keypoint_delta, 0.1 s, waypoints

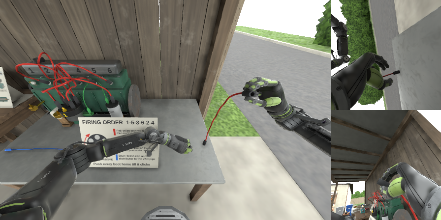R 265 190 295, -99 -4 -12, -2 -87 50, 14, tips 16 32 124, 25 60 126, 6 61 125, -10 43 56, -22 42 51. L 108 556 336, 53 64 56, -73 0 69, 34, tips 15 -22 124, 23 -71 125, 6 -71 126, -10 -40 66, -22 -39 60. Base. Head 0 41. Camera 678, 0 66 75, 100 0 0

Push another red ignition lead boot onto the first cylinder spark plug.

R500500508500488507501512493t502521493i497489496m500492496r500500500l501500500 L500500500497500503503500497t500500500i500500500m500500500r500499500l500501500 B500499500 E500502
